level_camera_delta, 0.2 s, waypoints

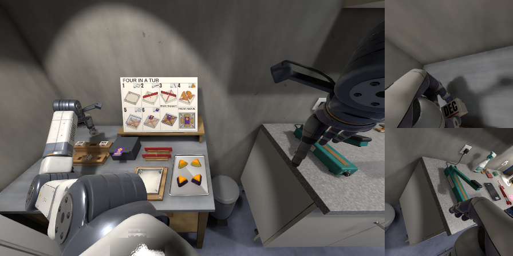R 264 219 216, 0 100 0, 73 0 68, 96, tips 15 -12 123, 21 106 124, 4 106 125, -13 107 122, -28 104 102. L -559 444 572, 0 100 0, 55 0 -83, 11, tips 15 -27 124, 16 -63 125, 6 -44 67, -10 -40 60, -21 -40 54. Base. Camera 549, 0 60 80, 100 0 0

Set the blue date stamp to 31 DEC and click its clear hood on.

R500500500 L504497439500515500489t502482495i502516495m500500498r500499498l500499498 B500500500
